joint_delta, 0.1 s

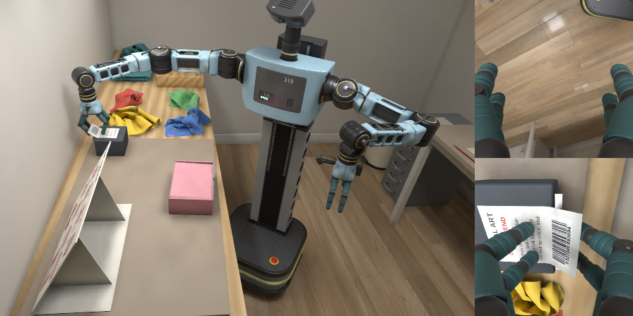R joints 88 72 -96 46 98 -87 31, 431 -633 901, -4 7 -100, 53 -84 -8, 37, tips 19 -28 131, 19 26 131, -19 26 131, -19 -25 131. L joints 41 81 -37 126 87 -98 49, 374 325 951, 0 0 -100, -99 -14 0, 112, tips 19 67 131, 19 -66 131, -19 -66 131, -19 66 131. Torso joints 673. Base. Camera 1331 375 1669, -76 -32 -57, -44 89 8

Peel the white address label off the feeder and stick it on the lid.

R503507500515490509509493t500504500i500497500m500496500r500503500 Lt500500500i500501500m500500500r500500501 B500500500
